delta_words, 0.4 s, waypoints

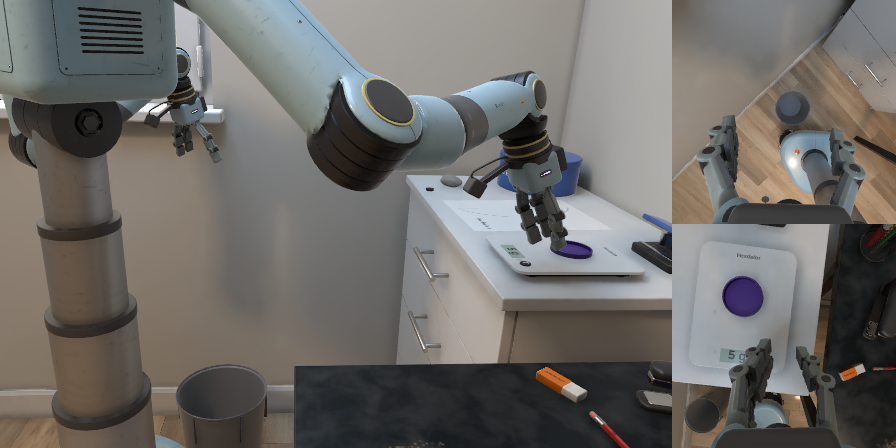R 342 288 783, 39 92 6, 23 -3 -97, 33. L -313 290 1273, 19 95 23, 76 0 -66, 104. Camera 1181, 1 33 94, 100 -3 0

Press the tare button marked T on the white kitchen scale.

R down 7 L down 7 tipaway 0
